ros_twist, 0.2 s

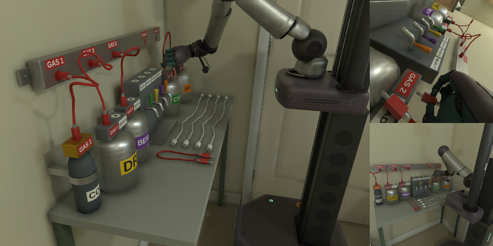R 643 -73 245, 97 0 -26, 0 100 0, 4, tips 18 33 106, 19 59 108, 6 45 62, -10 44 55, -22 42 51. Base. Camera 250 1084 508, 22 -88 -41, -97 -24 0

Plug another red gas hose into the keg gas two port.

twist: {linear: {x: -0.004, y: -0.001, z: -0.006}, angular: {x: 0.00, y: 0.00, z: 0.00}}
gripper: {position: 0.000}
thumb: {thumb_x: 0.000, thumb_y: 0.000, thumb_z: 0.000}
index: {index_x: 0.000, index_y: 0.000, index_z: 0.000}
middle: {middle_x: 0.000, middle_y: 0.000, middle_z: 0.000}
ring: {ring_x: 0.000, ring_y: 0.000, ring_z: 0.000}
little: {little_x: 0.000, little_y: 0.000, little_z: 0.000}
cmd_vel: {linear: {x: 0.000, y: 0.000}, angular: {z: 0.00}}
